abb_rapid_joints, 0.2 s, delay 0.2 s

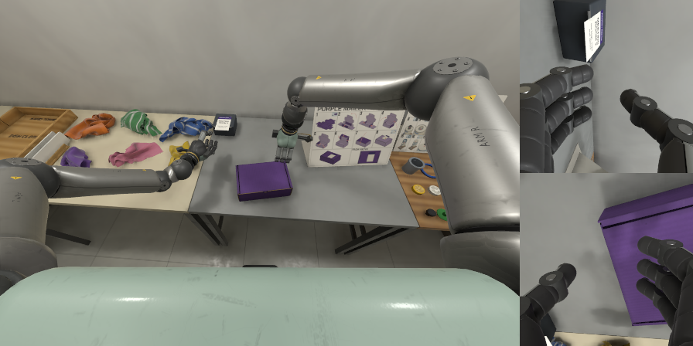R joints 97 18 -117 79 -60 6 -23, 628 -89 973, 13 6 -99, -99 8 -12, 59, tips 0 -39 145, 23 37 147, 0 37 147, -23 37 146. L joints 70 49 -123 91 39 -28 -98, 709 239 972, 94 -25 -25, 24 -5 97, 26, tips 0 23 145, 23 -21 146, 0 -21 147, -23 -21 146. Torso joints 838. Base. Head 0 56. Camera 127 10 1552, 56 0 -83, 0 -100 1
T_ROB_R: MoveAbsJ [97.4,17.8,-116.9,79.2,-60.1,6.4,-22.5], vmax, fine, tool0;
T_ROB_R: g_MoveTo 58.6;
T_ROB_R: Set_thumb [0.0,-38.9,144.8];
T_ROB_R: Set_index [23.0,37.3,146.7];
T_ROB_R: Set_middle [0.0,37.5,146.5];
T_ROB_R: Set_ring [-23.0,37.4,146.4];
T_ROB_L: MoveAbsJ [70.4,48.8,-123.0,91.3,38.9,-27.6,-98.0], vmax, fine, tool0;
T_ROB_L: g_MoveTo 25.7;
T_ROB_L: Set_thumb [0.0,22.7,145.1];
T_ROB_L: Set_index [23.0,-21.0,146.4];
T_ROB_L: Set_middle [0.0,-20.7,146.6];
T_ROB_L: Set_ring [-23.0,-21.4,146.3];
Set_torso [837.6];
Set_base [0.0,0.0,0.0];
Set_head [0.2,55.9];

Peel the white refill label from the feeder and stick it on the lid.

T_ROB_R: MoveAbsJ [97.5,17.7,-116.9,79.4,-60.2,6.3,-22.3], vmax, fine, tool0;
T_ROB_R: g_MoveTo 58.5;
T_ROB_R: Set_thumb [0.0,-39.4,145.0];
T_ROB_R: Set_index [23.0,37.9,146.7];
T_ROB_R: Set_middle [0.0,37.7,147.0];
T_ROB_R: Set_ring [-23.0,37.5,146.7];
T_ROB_L: MoveAbsJ [70.4,48.9,-123.1,91.4,39.0,-27.6,-98.1], vmax, fine, tool0;
T_ROB_L: Set_thumb [0.0,22.5,145.2];
T_ROB_L: Set_index [23.0,-21.3,146.5];
T_ROB_L: Set_middle [0.0,-21.0,146.7];
T_ROB_L: Set_ring [-23.0,-21.7,146.3];
Set_base [0.6,5.5,-0.7];
